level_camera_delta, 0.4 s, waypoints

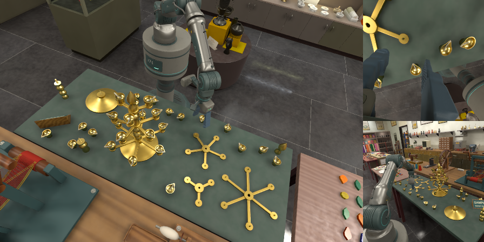R 148 785 621, -5 99 9, -57 -10 82, 73. Base. Camera 878, 7 81 59, 100 -9 0

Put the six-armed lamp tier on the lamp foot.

R500500500500501500500 B509514500
